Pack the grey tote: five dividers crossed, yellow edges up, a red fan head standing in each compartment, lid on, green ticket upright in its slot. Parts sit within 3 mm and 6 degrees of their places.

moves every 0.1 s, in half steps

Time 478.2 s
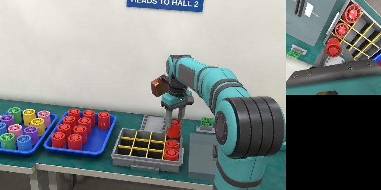C527 R537676538500600500420500440049

R500552498
R500556500
R498552498
R498540498
R500530498
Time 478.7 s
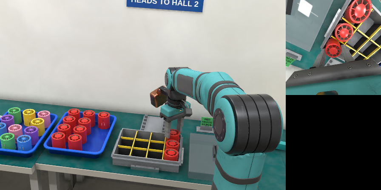C527 R537688538500600500420500440049

R500516498
hold
hold
hold
R500498498
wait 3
R500498498500500500511
hold
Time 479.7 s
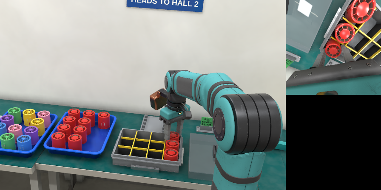C527 R537690538500600500420500440052

hold
hold
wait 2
R498476500
R488452506
R452430523
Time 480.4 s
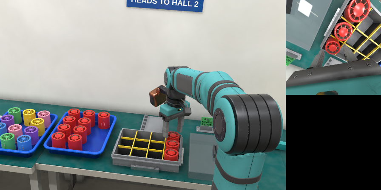C527 R535685539500600500420500440060

R413428540
R377446559
R361470567
R354490571
R351498569
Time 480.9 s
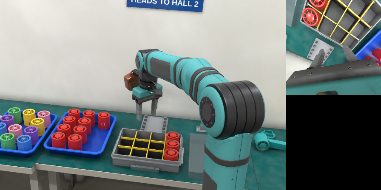C527 R507677553501600500420500440060

R351498569
R351500569
R352504571
R359512567
R389522552
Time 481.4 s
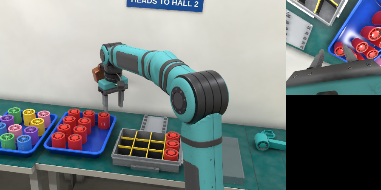C527 R474678569501600499420500440060

R427528536
R466522517
hold
R500500500
hold
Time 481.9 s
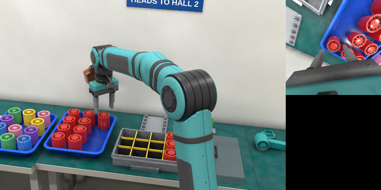C527 R467682572500600500420500440060

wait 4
R504496498
hold
hold
hold
R500518500
R500536498
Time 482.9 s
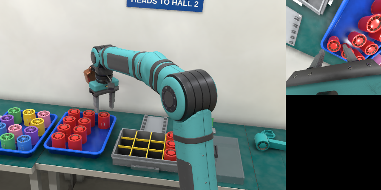C527 R468683572500600500420500440060

R500546498
R500540498
R502522498
R502510498
hold
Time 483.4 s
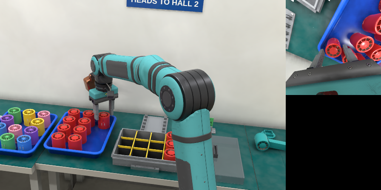C527 R467691572500600500420500440060

hold
R502496500500500500484
hold
hold
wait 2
R502498498502500502494
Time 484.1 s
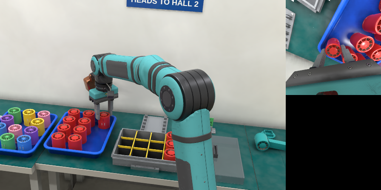C527 R467691572500600500420500440049

hold
hold
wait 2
R502498498500500500500
R502484498
R502462498
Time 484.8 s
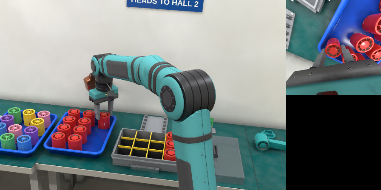C527 R467690572500600500420500440049

R506428494
R516396482
R537396457
R568430422
R592470394
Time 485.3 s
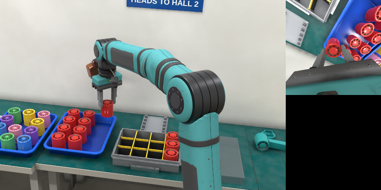C527 R473673565500600500420500440049

R603492380
R603498378
R603498380
R603498380
R603498380
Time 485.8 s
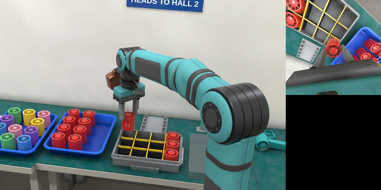C527 R496672538499600501420500440049

R603500380
R601500380
R590506394
R566514421
R541518453
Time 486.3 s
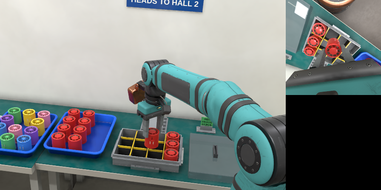C527 R517673514499600501420500440049

R518512480
hold
hold
hold
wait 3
R498498498
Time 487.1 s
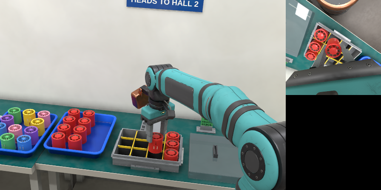C527 R519675511500600500420500440049

hold
hold
hold
R502508498
R502520498
R502538498
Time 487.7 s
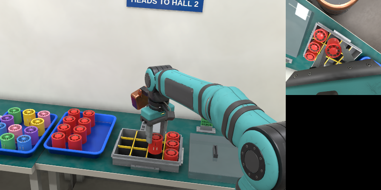C527 R519677511500600500420500440049

R500550498
R500556500
R500554500
R502542500
R502530498
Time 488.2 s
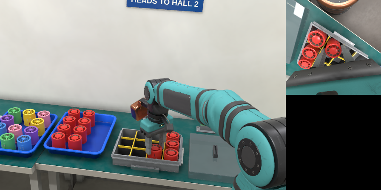C527 R519688511500600500420500440049

hold
R500504498
hold
hold
R500498498
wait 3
R502498498500500500511
hold
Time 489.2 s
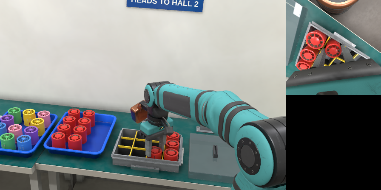C527 R519690511500600500420500440049

hold
hold
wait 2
R498476500
R490452500
R454428509
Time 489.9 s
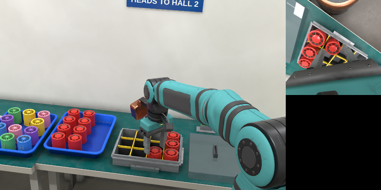C527 R518685512500600500420500440060

R412426518
R373446527
R353472531
R343492531
R339498532
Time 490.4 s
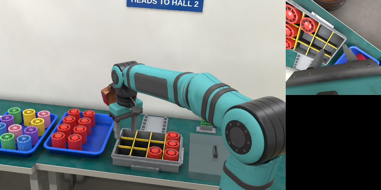C527 R488677518501600500420501440060

R337500532
R339500532
R341506533
R349512531
R381522525
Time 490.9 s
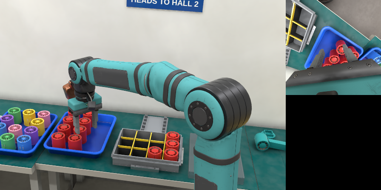C527 R453678526501600500420501440060

R420528516
R462522507
hold
hold
hold
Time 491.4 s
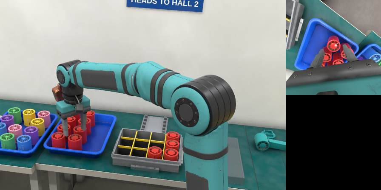C527 R445682527500600500420500440060

hold
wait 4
R502518500
R500536500
R500548498
R500540498
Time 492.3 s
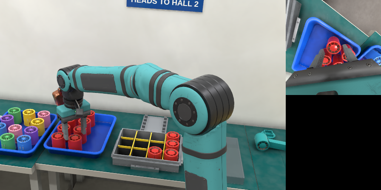C527 R445687528500600500420500440060

R502522498
hold
hold
R502498498
hold
R502498498500500500484
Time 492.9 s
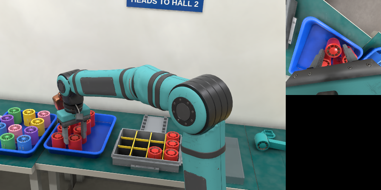C527 R445691527500600500420500440060

hold
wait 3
R502496500500500500494
hold
hold
R502476498
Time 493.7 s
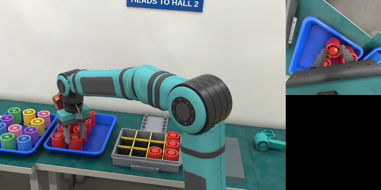C527 R445691528500600500420500440049

R506452498
R520416498
R544398497
R584410496
R618444495
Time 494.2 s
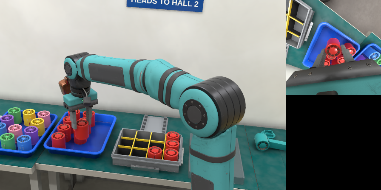C527 R454673527500600500420500440049

R642476497
R648492497
R650498495
R650498495
R652498495
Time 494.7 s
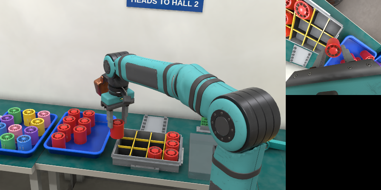C527 R487672526499600500420499440049

R650500497
R650502497
R642504497
R614512496
R580518496
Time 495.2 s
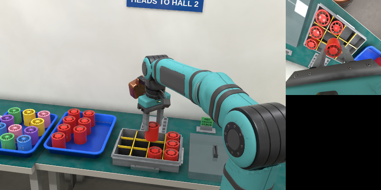C527 R517673526499600500420499440049

R542516499
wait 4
R500498498
hold
R498498496
hold
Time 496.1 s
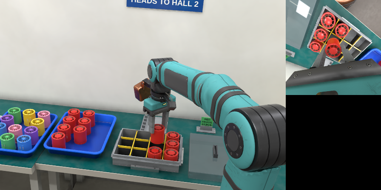C527 R521675526500600500420500440049

hold
hold
R500510498
R500522498
R500540498
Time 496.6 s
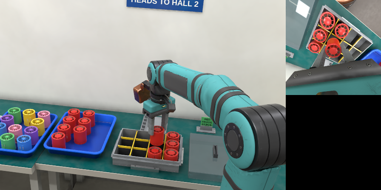C527 R521678526500600500420500440049

R502550498
R502556498
R502552498
R502542498
R500530500
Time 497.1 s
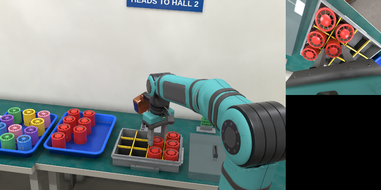C527 R521689526500600500420500440049

hold
R500504498
hold
hold
R500498498
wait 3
R500498500500500500511
hold
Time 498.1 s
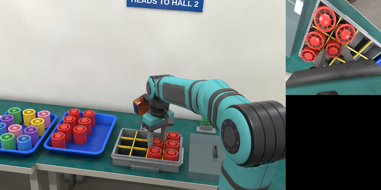C527 R521690526500600500420500440059

hold
hold
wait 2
R500474498
R492452500
R456428507
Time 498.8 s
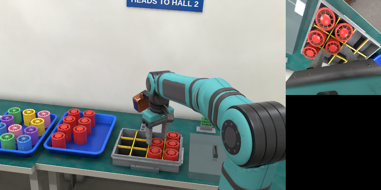C527 R520685526500600500420500440060

R414428518
R373448529
R353474533
R343492535
R339496536
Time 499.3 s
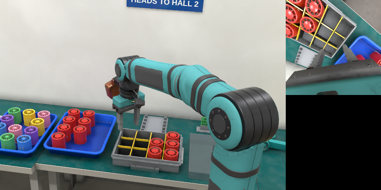C527 R490677533501600500420501440060

R339498536
R339500536
R341504535
R349512533
R383522527
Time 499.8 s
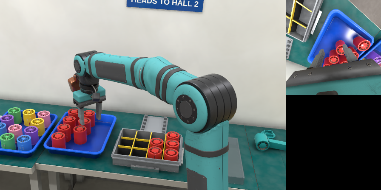C527 R455678541501600500420501440060

R422530518
R464522509
hold
hold
hold
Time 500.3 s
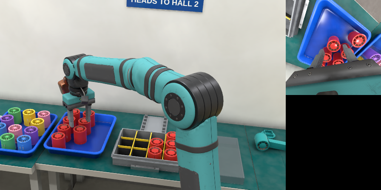C527 R447682543501600500420500440060

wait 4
R504496500
hold
hold
hold
R500516498
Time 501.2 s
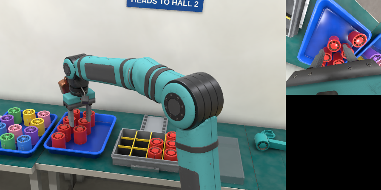C527 R448682543500600500420500440060

R498536498
R498548498
R500540498
R502524498
hold
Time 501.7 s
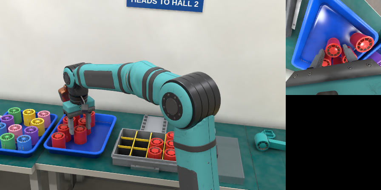C527 R447691543500600500420500440060

hold
hold
R502496498500500502484
hold
hold
hold
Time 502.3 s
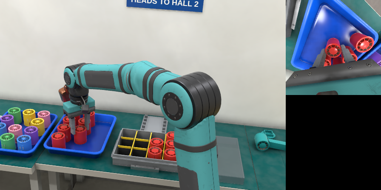C527 R447691543500600500420500440049

hold
R502496500500500500494
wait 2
R502476498
R504450498
R520414498
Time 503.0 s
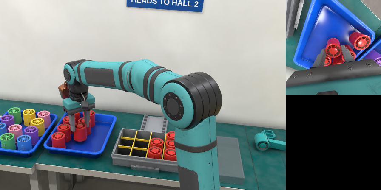C527 R447686543500600500420500440049

R544398497
R584412494
R620444493
R642476493
R650492493
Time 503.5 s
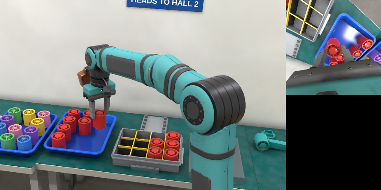C527 R469672542499600500420499440049

R650498493
R650498493
R650498493
R650498493
R650500495
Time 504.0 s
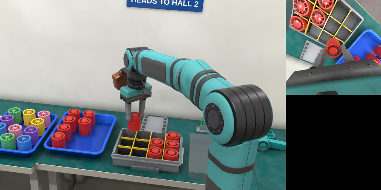C527 R503672541499600500420499440049

R644504495
R614512496
R578518496
R540516497
R516508498502500498500
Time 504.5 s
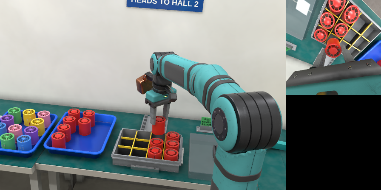C527 R523675540499600500420499440049

R504500498
hold
hold
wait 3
R498498498
hold
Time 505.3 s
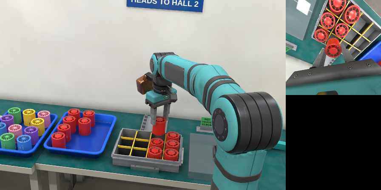C527 R523675540500600500420500440049

hold
hold
R500508498
R500520498
R500540498
R500552498
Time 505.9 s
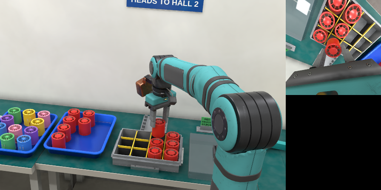C527 R522679540500600500420500440049

R502556498
R502552498
R502540498
R500528498
R500514498
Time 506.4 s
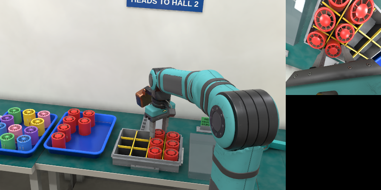C527 R523689540500600500420500440049

hold
hold
R502500500500500500511
hold
hold
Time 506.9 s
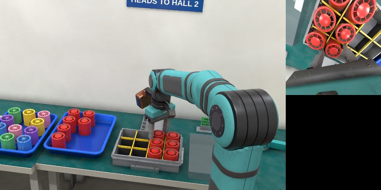C527 R523691540500600500420500440060

R500498498
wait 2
R500474498
R492450500
R456426509
R412424520
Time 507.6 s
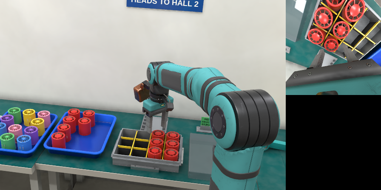C527 R519682541500600500420500440060

R373446533
R351472537
R343492537
R339498538
R341500537
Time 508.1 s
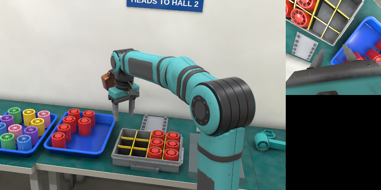C527 R485677550500600500420501440060

R341500537
R341504537
R349510537
R381522529
R420528520
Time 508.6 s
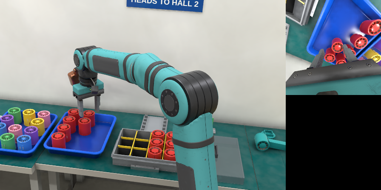C527 R453680558501600500420501440060

R462522509
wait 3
R502498498
hold
hold
R504496498
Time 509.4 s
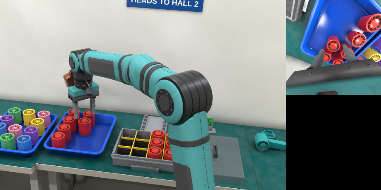C527 R449682559500600500420500440060

hold
hold
hold
R500518498
R500536498
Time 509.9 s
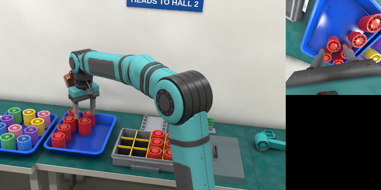C527 R449684558500600500420500440060

R500548498
R500540500
R502524498
hold
hold
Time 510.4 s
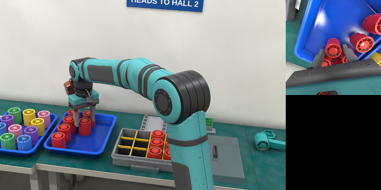C527 R449691558500600500420500440060

hold
hold
R502496500500500500484
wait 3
R502498498500500500494
hold
hold
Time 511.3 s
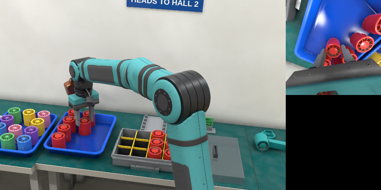C527 R449691559500600500420500440049

R502476498
R504452498
R514414490
R529394475
R557402453
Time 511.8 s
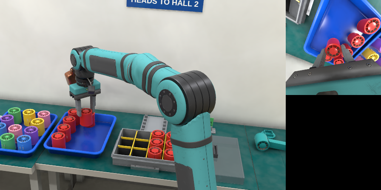C527 R452676556500600500420500440049

R585430430
R604466416
R612484410
R612496410
R612498410
